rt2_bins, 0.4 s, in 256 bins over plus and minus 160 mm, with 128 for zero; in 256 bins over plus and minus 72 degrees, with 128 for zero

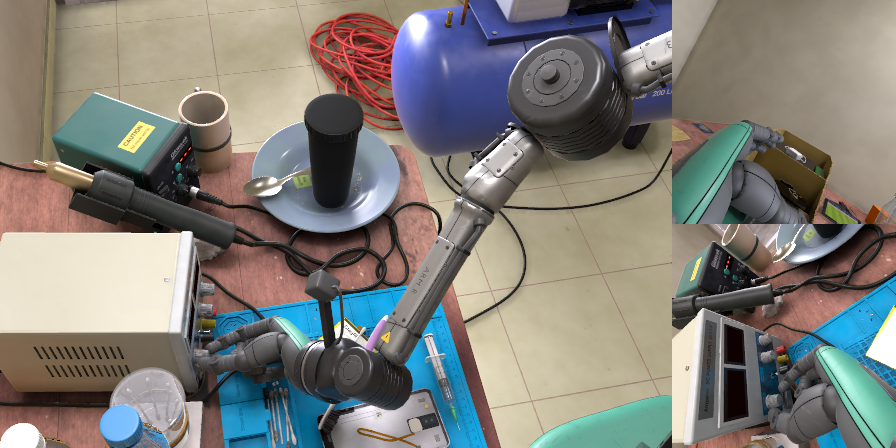R 494 -580 62, 71 -63 -30, -67 -47 -57, 12, tips 15 28 124, 16 65 125, 6 44 74, -10 41 66, -22 39 59. L 502 21 209, 42 -89 -19, -86 -32 -41, 96, tips 15 12 123, 21 -106 124, 4 -106 125, -13 -107 122, -28 -104 102. Camera 700 -223 855, -45 -39 -80, -68 73 3

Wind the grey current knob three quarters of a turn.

0 128 128 129 129 128 128 242 128 130 128 128 126 128 128 128 128 128 128 128 128 128 128 128 128 128 128 128 128 0 128 128 128 128 128 128 128 128 128 128 128 128 128 128 128
